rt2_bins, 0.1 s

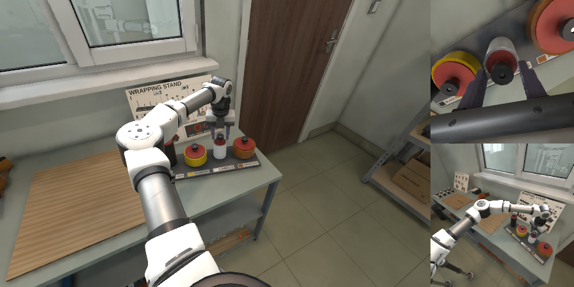R 861 118 139, 1 -1 -100, 16 -99 1, 48. Base. Camera 252 17 660, 72 15 -67, 20 -98 0

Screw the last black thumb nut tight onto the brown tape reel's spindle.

0 125 127 136 128 128 131 51 128 128 128
